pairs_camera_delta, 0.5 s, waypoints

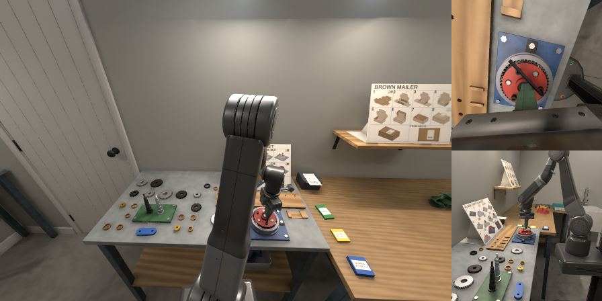R 200 299 721, -1 88 48, 25 47 -85, 0. Base. Camera 1553, 0 -87 -48

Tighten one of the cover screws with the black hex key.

position x=-4 y=+33 z=-60 rotation rx=+0.5 ry=+1.8 rz=+0.5 | base forward=+0 left=+0 turn_left=+0.0
